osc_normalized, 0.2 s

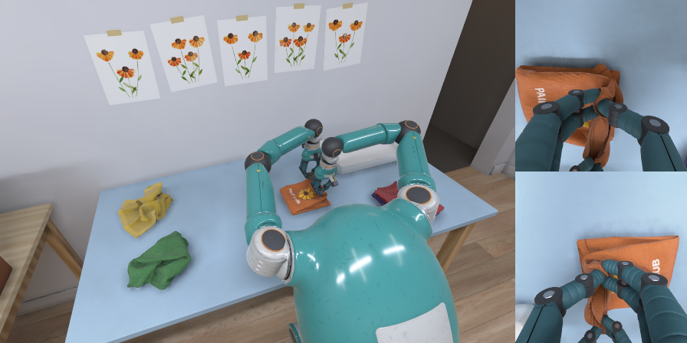R 419 -107 86, 16 0 -99, 0 100 0, 0, tips 0 -4 142, 12 9 146, -12 8 146. L 533 -114 84, 0 -1 -100, -1 -100 1, 0, tips 0 4 141, 12 -9 145, -12 -9 145. Base. Camera -324 360 843, 77 -21 -60, -30 -95 -6

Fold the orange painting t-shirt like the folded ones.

[-0.002, -0.049, -0.138, 0.000, 0.000, 0.000, 1.00, 0.000, 0.000, 0.000, 0.000, 0.000, 0.000, 0.000, 0.000, 0.000, -0.003, -0.051, -0.142, 0.000, 0.000, 0.000, 1.00, 0.000, 0.000, 0.000, 0.000, 0.000, 0.000, 0.000, 0.000, 0.000, 0.000, 0.000, 0.000]
